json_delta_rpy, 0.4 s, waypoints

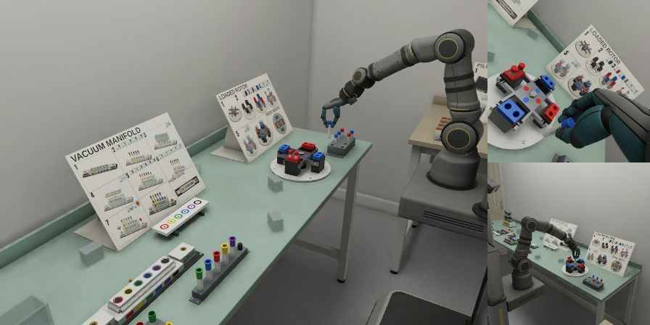R 506 -71 975, 0 0 -100, 100 1 0, 5, tips 13 30 104, 20 47 105, 6 48 105. Base. Camera 2 1340 1523, 48 -76 -43, -85 -53 -1

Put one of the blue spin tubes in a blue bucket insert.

{"arm": {"position": {"x": 8.4, "y": 62.2, "z": -30.4}, "rotation": {"roll": 0.3, "pitch": -0.1, "yaw": -0.1}, "grip": 0.00, "thumb": {"thumb_x": -0.1, "thumb_y": 5.7, "thumb_z": -1.7}, "index": {"index_x": -0.6, "index_y": -2.3, "index_z": -0.7}, "middle": {"middle_x": -0.3, "middle_y": -2.4, "middle_z": -0.5}}, "base": {"forward": 0.0, "left": -0.2, "turn_left": 0.0}}
